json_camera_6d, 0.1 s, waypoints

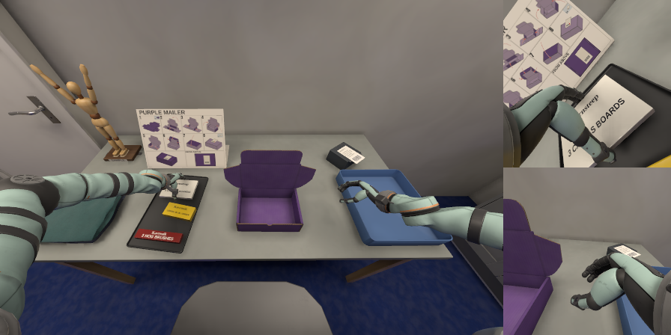R 319 95 597, -65 36 67, 27 -72 65, 36, tips 12 15 105, 18 63 106, 3 64 105. L -335 96 792, 0 66 75, -11 75 -66, 81, tips 14 15 101, 18 -92 102, 3 -91 105. Base. Head 0 45. Camera 684, 0 -67 -74
{"right": {"position": [0.319, 0.095, 0.597], "rotation": [-0.716, -0.595, -0.365, 0.266, -0.716, 0.646], "gripper": 0.036, "thumb": [0.012, 0.015, 0.105], "index": [0.018, 0.063, 0.106], "middle": [0.003, 0.064, 0.105]}, "left": {"position": [-0.335, 0.096, 0.792], "rotation": [0.994, 0.077, -0.073, -0.106, 0.747, -0.656], "gripper": 0.081, "thumb": [0.014, 0.015, 0.101], "index": [0.018, -0.092, 0.102], "middle": [0.003, -0.091, 0.105]}, "base": [0.000, 0.000, 0.000], "head": [0.001, 0.785]}

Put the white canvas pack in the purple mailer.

{"right": {"position": [0.318, 0.096, 0.597], "rotation": [-0.719, -0.591, -0.365, 0.264, -0.719, 0.643], "gripper": 0.036, "thumb": [0.013, 0.016, 0.105], "index": [0.017, 0.064, 0.105], "middle": [0.003, 0.063, 0.105]}, "left": {"position": [-0.325, 0.063, 0.741], "rotation": [0.994, 0.076, -0.073, -0.106, 0.746, -0.657], "gripper": 0.079, "thumb": [0.013, 0.002, 0.104], "index": [0.017, -0.079, 0.106], "middle": [0.003, -0.079, 0.106]}, "base": [0.000, 0.000, 0.000], "head": [-0.009, 0.803]}
